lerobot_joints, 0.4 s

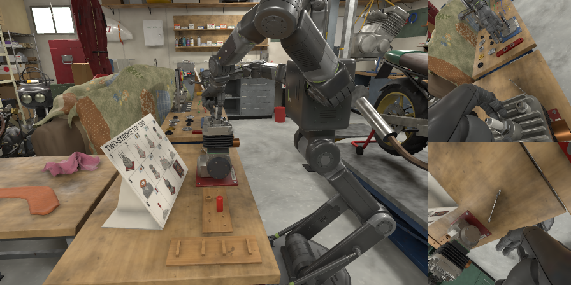R joints 102 71 -109 81 -32 89 -101, 411 -303 263, -26 97 0, 2 1 -100, 66, tips 15 6 124, 24 87 125, 6 88 126, -10 40 66, -21 39 59. L joints 138 32 -131 119 127 -27 -10, 381 36 268, -1 0 -100, -34 94 1, 28, tips 15 -25 124, 24 -68 126, 6 -68 125, -10 -40 66, -21 -40 59. Torso joints 295. Base. Camera 364 1035 499, 3 -94 -33, -100 -3 -2
{"right_j1.pos": 102.4, "right_j2.pos": 70.8, "right_j3.pos": -108.6, "right_j4.pos": 81.4, "right_j5.pos": -32.5, "right_j6.pos": 88.5, "right_j7.pos": -100.9, "right_grip.pos": 69, "right_thumb_x.pos": 15.2, "right_thumb_y.pos": 6.1, "right_thumb_z.pos": 124.5, "right_index_x.pos": 23.5, "right_index_y.pos": 86.9, "right_index_z.pos": 125.3, "right_middle_x.pos": 6.2, "right_middle_y.pos": 87.6, "right_middle_z.pos": 125.5, "right_ring_x.pos": -9.6, "right_ring_y.pos": 40.4, "right_ring_z.pos": 65.7, "right_little_x.pos": -21.1, "right_little_y.pos": 38.8, "right_little_z.pos": 59.1, "left_j1.pos": 137.9, "left_j2.pos": 31.7, "left_j3.pos": -131.1, "left_j4.pos": 118.7, "left_j5.pos": 126.9, "left_j6.pos": -27.1, "left_j7.pos": -9.8, "left_grip.pos": 30, "left_thumb_x.pos": 14.9, "left_thumb_y.pos": -24.8, "left_thumb_z.pos": 124.1, "left_index_x.pos": 24.1, "left_index_y.pos": -68.3, "left_index_z.pos": 125.7, "left_middle_x.pos": 5.7, "left_middle_y.pos": -68.2, "left_middle_z.pos": 125.1, "left_ring_x.pos": -9.7, "left_ring_y.pos": -40.1, "left_ring_z.pos": 65.9, "left_little_x.pos": -21.0, "left_little_y.pos": -39.5, "left_little_z.pos": 59.2, "t1.pos": 294.8, "forward.pos": 0.0, "left.pos": 0.0, "turn_left.pos": 0.0}

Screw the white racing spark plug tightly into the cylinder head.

{"right_j1.pos": 102.5, "right_j2.pos": 70.7, "right_j3.pos": -108.6, "right_j4.pos": 81.7, "right_j5.pos": -32.6, "right_j6.pos": 88.3, "right_j7.pos": -100.6, "right_grip.pos": 69, "right_thumb_x.pos": 14.5, "right_thumb_y.pos": 5.6, "right_thumb_z.pos": 124.7, "right_index_x.pos": 23.5, "right_index_y.pos": 86.9, "right_index_z.pos": 125.3, "right_middle_x.pos": 6.2, "right_middle_y.pos": 87.9, "right_middle_z.pos": 125.5, "right_ring_x.pos": -9.7, "right_ring_y.pos": 40.1, "right_ring_z.pos": 64.9, "right_little_x.pos": -20.8, "right_little_y.pos": 38.8, "right_little_z.pos": 59.1, "left_j1.pos": 156.0, "left_j2.pos": 14.0, "left_j3.pos": -148.4, "left_j4.pos": 126.4, "left_j5.pos": 103.7, "left_j6.pos": -8.7, "left_j7.pos": 46.0, "left_grip.pos": 30, "left_thumb_x.pos": 14.4, "left_thumb_y.pos": -24.6, "left_thumb_z.pos": 124.6, "left_index_x.pos": 24.1, "left_index_y.pos": -68.3, "left_index_z.pos": 125.8, "left_middle_x.pos": 5.7, "left_middle_y.pos": -68.8, "left_middle_z.pos": 124.5, "left_ring_x.pos": -9.8, "left_ring_y.pos": -40.3, "left_ring_z.pos": 65.6, "left_little_x.pos": -20.7, "left_little_y.pos": -39.6, "left_little_z.pos": 59.3, "t1.pos": 294.6, "forward.pos": 0.0, "left.pos": 0.1, "turn_left.pos": 0.0}
